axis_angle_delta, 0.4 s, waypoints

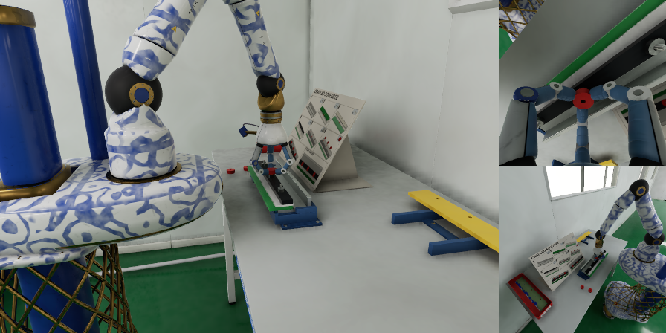R 385 165 75, 0 0 -100, 94 35 0, 23, tips 0 -20 131, 18 9 132, -16 9 132. Base. Camera 165 -772 406, 16 94 -30, 98 -18 -4

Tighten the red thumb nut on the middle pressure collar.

position: -0.1 -0.2 -0.1; rotation: 0.00 -0.01 -1.00 54.3; gripper: 0.9; thumb: 0.0 0.6 -0.3; index: -1.3 -0.4 -0.7; middle: 0.8 -0.5 -0.6
base: 0.0 0.0 0.0
